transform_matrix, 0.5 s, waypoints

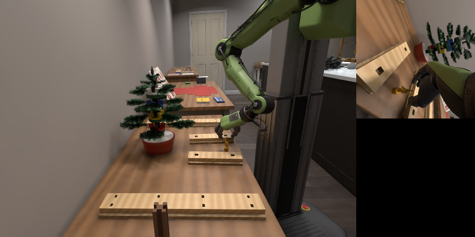R -99 -345 802, -54 19 -82, -37 -93 3, 35, tips 15 22 125, 24 72 126, 6 71 125, -10 40 67. Base. Camera 625 -764 1170, -91 25 -32, 28 96 -5
matrix: 0.757 -0.367 -0.541 -0.099 -0.316 -0.930 0.189 -0.345 -0.572 0.028 -0.820 0.802; gripper: 0.035; thumb: 0.015 0.022 0.125; index: 0.024 0.072 0.126; middle: 0.006 0.071 0.125; ring: -0.010 0.040 0.067
base: 0.000 0.000 0.000

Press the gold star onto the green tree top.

matrix: 0.749 -0.385 -0.539 -0.100 -0.318 -0.923 0.216 -0.344 -0.581 0.010 -0.814 0.772; gripper: 0.028; thumb: 0.015 0.028 0.125; index: 0.024 0.066 0.126; middle: 0.006 0.066 0.125; ring: -0.010 0.041 0.066
